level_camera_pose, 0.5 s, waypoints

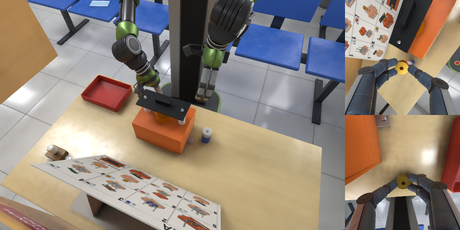R -107 676 558, -6 100 2, -93 -6 35, 18, tips 0 -18 144, 12 19 146, -12 16 146. L 79 484 412, -22 86 -46, 4 47 88, 19, tips 0 19 144, 12 -18 146, -12 -17 146. Base. Camera 693, -1 82 57, 100 2 0
R473669390494600502407494535018t500500500i500500500m500500500 L520621353478586454504547588019t500500500i500500500m500500500 B500500500

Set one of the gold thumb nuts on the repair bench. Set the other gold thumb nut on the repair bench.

R473669389494600502407494535003t500520492i500481493m500486494 L526628357478593470587533536004t500482493i500515495m500514495
